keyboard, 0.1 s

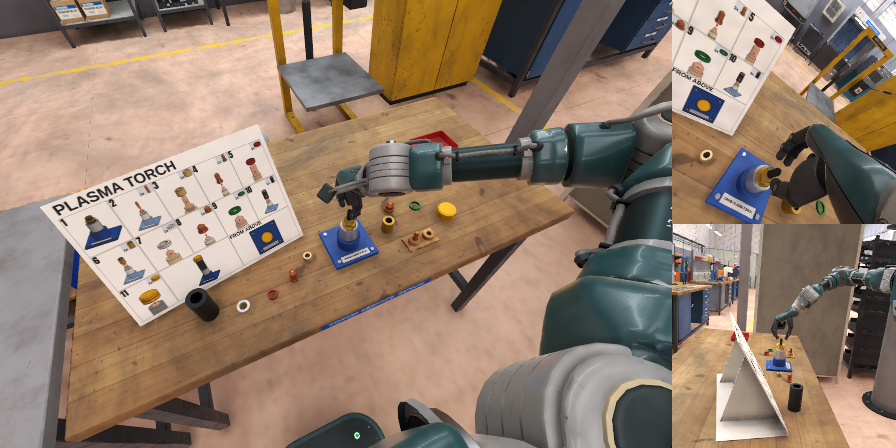R 30 508 431, 0 100 0, -40 0 92, 25, tips 15 27 125, 24 68 125, 6 66 125, -10 40 66, -21 39 59. Base. Head -24 53. Camera 657, 0 80 60, 100 0 0

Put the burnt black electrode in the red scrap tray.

> f4 x4 thumb 0 4 -1 index 0 -1 0 middle 0 -1 0 ring 0 1 -1
